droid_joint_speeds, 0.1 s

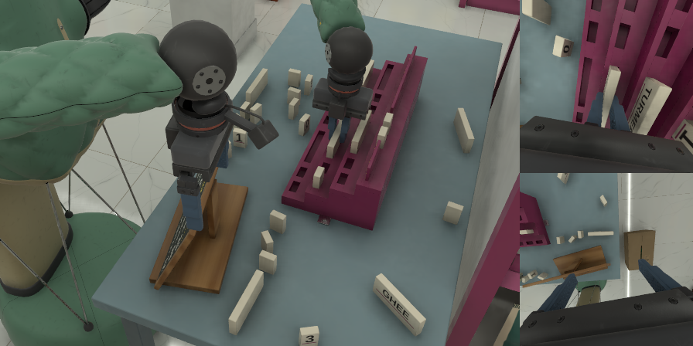R joints -15 126 31 112 -54 87 -144, 618 -407 306, 0 0 -100, 0 -100 0, 110. L joints 120 25 -120 101 -65 69 147, 759 20 74, 0 0 -100, 99 -14 0, 13. Torso joints 499. Base. Camera 813 -919 877, -16 69 -70, 97 24 0

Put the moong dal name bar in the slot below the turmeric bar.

[0.00, 0.00, 0.00, 0.00, 0.00, 0.00, 0.00, 0.00, -0.01, 0.00, 0.00, -0.01, 0.00, 0.01, -0.01, 0.75, 0.000, 0.000, 0.000, 0.00]
